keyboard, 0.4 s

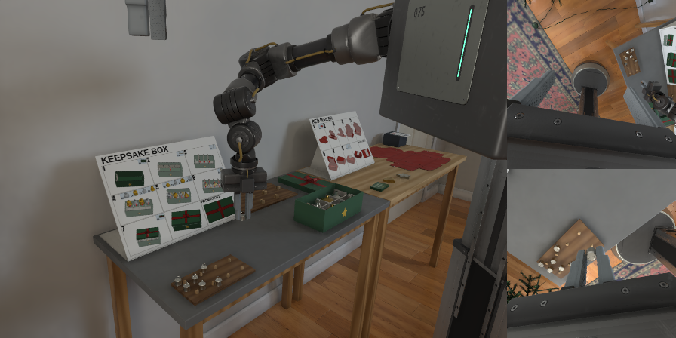R -18 399 841, -1 100 0, 96 1 27, 16. L -126 -27 458, -1 100 0, -8 0 100, 110. Base. Camera 546, 1 31 95, 100 -3 0

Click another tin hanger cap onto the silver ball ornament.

R> d64 f6 w74 e6 x16
